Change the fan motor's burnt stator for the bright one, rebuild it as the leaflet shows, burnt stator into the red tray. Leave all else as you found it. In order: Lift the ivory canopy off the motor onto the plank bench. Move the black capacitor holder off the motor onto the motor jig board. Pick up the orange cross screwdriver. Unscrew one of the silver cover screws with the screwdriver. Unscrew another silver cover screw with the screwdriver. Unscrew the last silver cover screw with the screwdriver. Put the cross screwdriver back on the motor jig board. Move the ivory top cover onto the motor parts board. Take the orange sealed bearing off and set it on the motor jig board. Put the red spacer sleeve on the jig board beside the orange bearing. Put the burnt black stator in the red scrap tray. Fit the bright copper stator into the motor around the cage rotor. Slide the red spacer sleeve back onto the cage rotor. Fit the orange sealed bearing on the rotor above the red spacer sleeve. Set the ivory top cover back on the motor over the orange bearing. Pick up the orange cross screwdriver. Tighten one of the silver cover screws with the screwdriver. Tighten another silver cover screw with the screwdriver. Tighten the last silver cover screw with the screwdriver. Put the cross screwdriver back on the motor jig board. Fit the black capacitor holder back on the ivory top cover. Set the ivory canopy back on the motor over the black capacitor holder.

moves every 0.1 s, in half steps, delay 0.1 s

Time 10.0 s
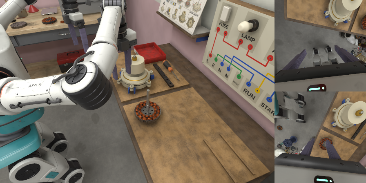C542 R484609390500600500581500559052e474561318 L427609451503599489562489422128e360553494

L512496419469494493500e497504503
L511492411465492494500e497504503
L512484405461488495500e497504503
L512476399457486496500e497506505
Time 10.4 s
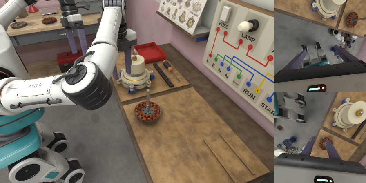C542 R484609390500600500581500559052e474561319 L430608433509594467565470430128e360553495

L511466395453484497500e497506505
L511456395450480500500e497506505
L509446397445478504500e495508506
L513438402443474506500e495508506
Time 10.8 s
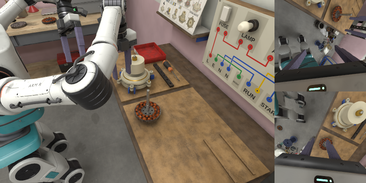C542 R484609390500600500581500559052e474561319 L432602413515581443571451449128e360554495

L518430413441470511500e497510505
L522422425440468516500e497510505
L528420440439464520500e497510505
L535424456438460524500e497510505
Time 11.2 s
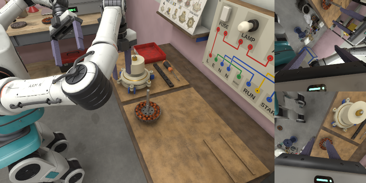C542 R484609390500600500581500559052e474561319 L435586391527548417583445495128e360555496

L541430476438458529500e497510505
L547440497439456533500e496512507
L555450517442452536500
L562454540439448541500
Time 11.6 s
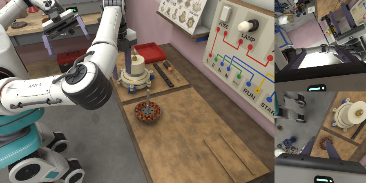C542 R484609390500600500581500559052e474561319 L444570385547517414587473542128e359556497

L568450568434444546500
L567450593431442549500e481492506
L557462608432442551500e477492507
L542488613434444551500
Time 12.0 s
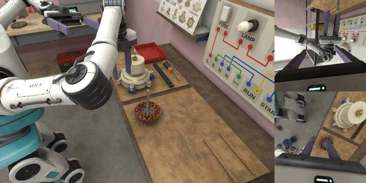C542 R484609390500600500581500559052e474561319 L458560399577502436560531574128e356555498

L530512610436444552500
L523534600439446554500e491486497
L519552580441448555500e510488491
L514568561444450556500e527488484
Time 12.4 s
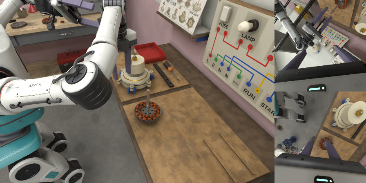C542 R484609390500600500581500559052e474561318 L466561422594515469507579560128e352553498

L504578543448450557500e533480478
L488580529454452557500
L470578517458454556500
L457576509462456555500
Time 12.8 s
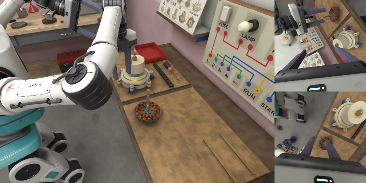C542 R484609390500600500581500559052e474561319 L467578432587549492453587518128e358549494

L446570499468460553500
L436560490473462550500
L428550484479464548500
L425540480483468547500
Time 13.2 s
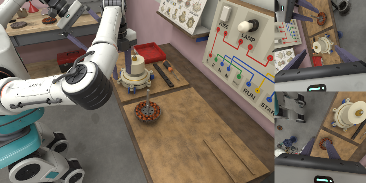C542 R484609390500600500581500559052e474561319 L455593433562578500423561479128e364547489

L427530478486472544500
L429522479489476541500
L431514479490480538500
L436508479493482533500
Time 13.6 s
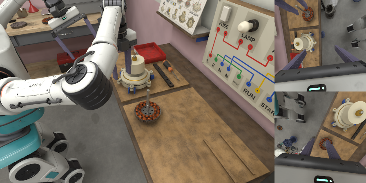C542 R484609390500600500581500559052e474561319 L439600428533594501415530456128e368544485

L442502481496484530500
L452500485497488526500
L461498487498492521500
L468498491499494517500
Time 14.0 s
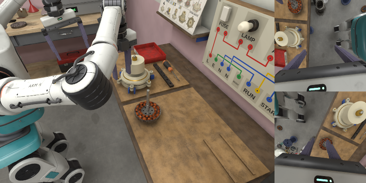C542 R484609390500600500581500559052e474561319 L427600425512599500417511446128e371543481

L475498493500494513500
L484498496500496508500
hold
hold
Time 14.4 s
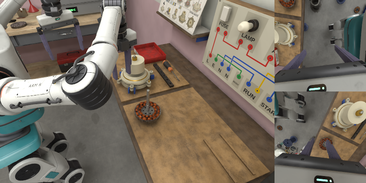C542 R484609390500600500581500559052e474561319 L420600423500600500419500441128e372543480

L500500500
B501500496
B502500487
B502500482
B501500487
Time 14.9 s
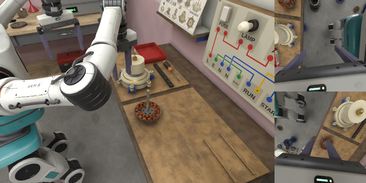C542 R484609389500600500582500557052e473561317 L421600422500600500418500443128e374543480

R500500500 B504500495
B513500500
B526500501
B538500500
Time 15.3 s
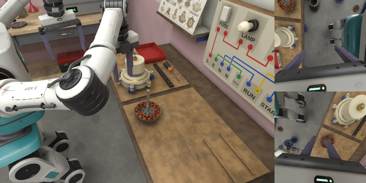C542 R486608387500600500583500555052e474561315 L424600422500600501417501445128e379542481

B548500500
B555500500
B560500500
B563500500
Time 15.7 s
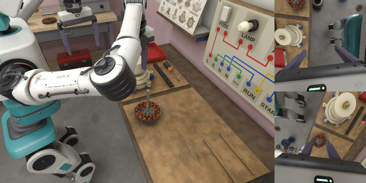C542 R503609398500600500583500555052e490561327 L441600433500600500417500445128e395542492

B563500500
B561500500
B557500500
B550500500
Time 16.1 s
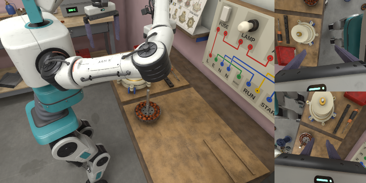C542 R526609415500600500583500555052e512561343 L463600450500600500417500445128e418543508

B541500500
B530500500
B519500500
B508500499
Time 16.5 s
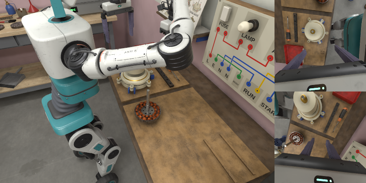C542 R541609426500600500583500555052e528561354 L479600461500600500417500445128e433543519

B503500489
B504500473
R501500498 L501500498 B509500456
B512499444
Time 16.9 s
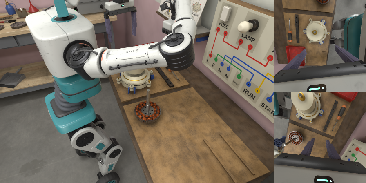C542 R543609424500600500585500553052e528561351 L481600460500600500415500447128e439543520

B513499440
R499500498 B512499443
B510500454
B507500470
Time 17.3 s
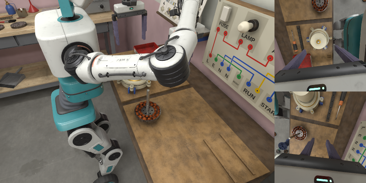C542 R547609401500600500593500537052e519561334 L494600449500600500407500463128e461543516

hold
R499498502 L499500502
R499498502
hold
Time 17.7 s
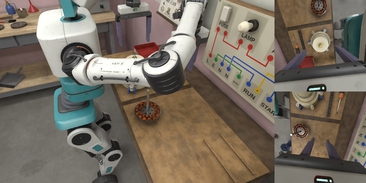C542 R548609395500600500595500532052e516561330 L497600446500600500405500468128e468543514

hold
hold
hold
hold
hold
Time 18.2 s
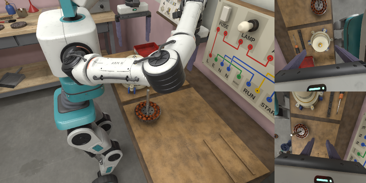C542 R548609396500600500595500532052e516561330 L497600446500600500405500468128e468543514

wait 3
L500512500500500500460
L498528501500500500460
L499554502500498500460
L499574504500498500460
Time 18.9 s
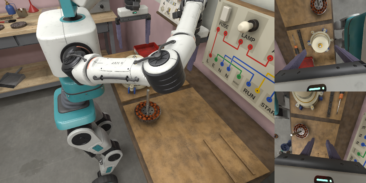C542 R548609396500600500595500532052e516561330 L496604446500600500405500468116e468544515

L499580502500500500460e512532513
L499574502500500500463e509528510
L498554501e506520507
L500532500
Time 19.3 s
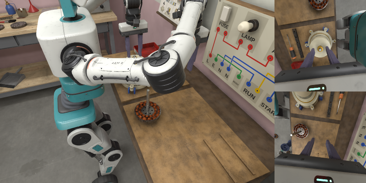C542 R548609396500600500595500532052e516561330 L496621447500600500405500468050e471551517

L500514500
hold
hold
L500498500498500501460
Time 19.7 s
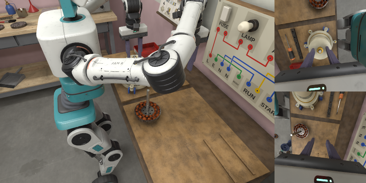C542 R548609396500600500595500532052e516561330 L496624447500600500405500468050e472552517

L500498500498500501460
L500500500500500500460
L500500500500500500460
L500500500500500500473
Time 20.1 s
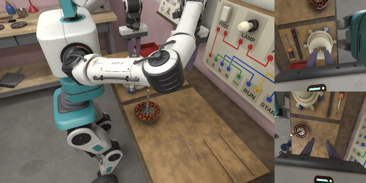C542 R548609396500600500595500532052e516561330 L496624447500600500405500468027e472553518

hold
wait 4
L500488500
L500470500
L500442500
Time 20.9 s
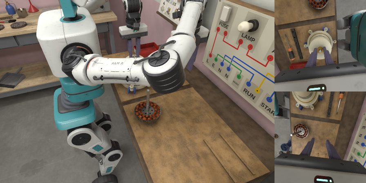C542 R548609396500600500595500532052e516561330 L496623447500600500405500468027e471552518

L499420502
L496410516e476460503
L491414534e467464516
L481444564e457486544
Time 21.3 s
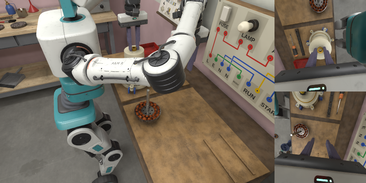C542 R548609396500600500595500532052e516561330 L496607448500600500405500468027e468546518

L475478591e448510570
L472504604e442526580
L472518604e437532577
L473532600
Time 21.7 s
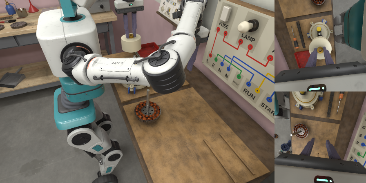C542 R548609396500600500595500532052e516561330 L492600463500600499405500468027e457547532

L476544595
L477554592
L478558590
L478560588e427546542
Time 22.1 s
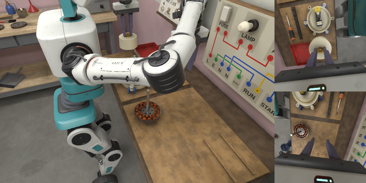C542 R548609396500600500595500532052e516561330 L486609487500600499405500468027e443557547

L478560588
L480560587502500499500
L479560585
L482564574
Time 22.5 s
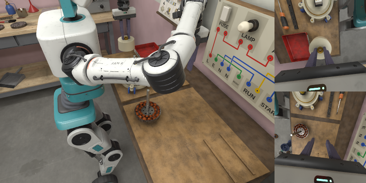C542 R548609396500600500595500532052e516561330 L482623507500600499405500468027e426568556

L485572561
L492574536
L497570511
L501552502e498510501
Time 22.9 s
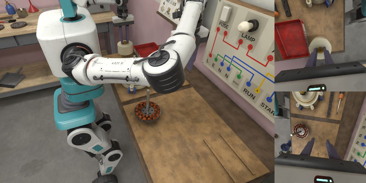C542 R548609396500600500595500532052e516561330 L479638520500600499405500468027e415577558

L500532500e496502501
L500514500
hold
hold
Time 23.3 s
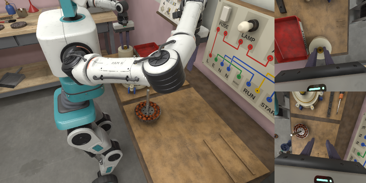C542 R548609396500600500595500532052e516561330 L479646520500600500405500468027e414578559

L499504498500500500517
hold
hold
hold
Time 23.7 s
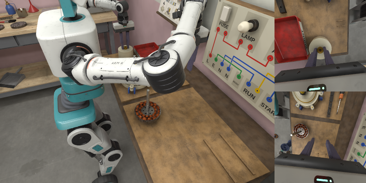C542 R548609396500600500595500532052e516561330 L479646520500600500405500468035e414578559

hold
hold
L500498500
L500488500
R501500502 L499476498
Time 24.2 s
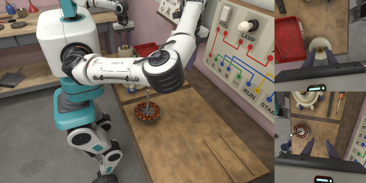C542 R548609396500600500595500532052e516561330 L479646520500600500405500468044e414578559

R500506513 L502456493
R497514526 L506440484
R498528549 L512444457
R498540571 L518454428
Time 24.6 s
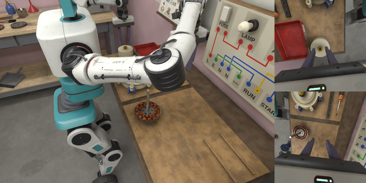C542 R547611400500600500595500532052e517561332 L479636517500600500405500468044e416576558

R497548588 L523460414e578466483
R495550595 L523464410e583460476
R495550597 L523466408e583462469
R497552597 L524468405e582460461
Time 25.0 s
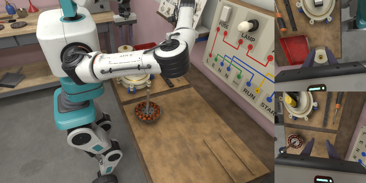C542 R547621419500600499595500532052e524562346 L484627498500600501405500468044e432568554

R495552597 L525468407
R495550597 L523466408
R495550597 L521466408
R496552599 L523468408498500499496
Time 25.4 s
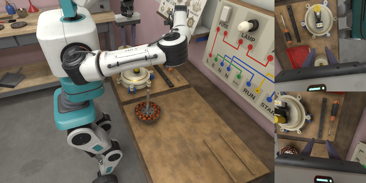C542 R546633441500600499595501532052e528566366 L489620478500600501405500468044e450560544

R498554599 L525472407
R500554594 L525476407e558468427
R512552584 L523482414e548472430
R521548571 L520490425e540482438
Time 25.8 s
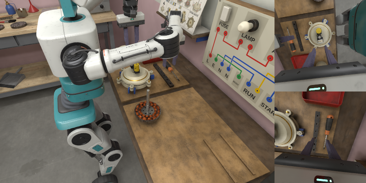C542 R546644462500600499595501532052e527573387 L494614457500600500405500468040e464553528

R523532551 L516496447
R522512531 L509500468
R514502513 L504500484
hold
